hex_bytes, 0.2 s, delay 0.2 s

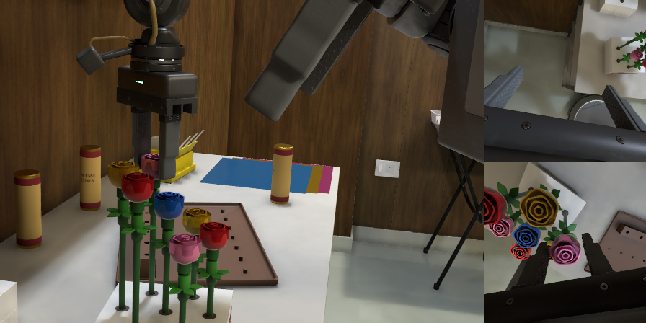R -101 200 773, 0 100 0, -67 0 74, 46. L 34 42 385, -48 87 13, 27 0 96, 110. Base. Camera 451, 1 24 97, 100 -6 0

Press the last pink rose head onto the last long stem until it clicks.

7F37FB6D5800800800958800800800800800800000800800800
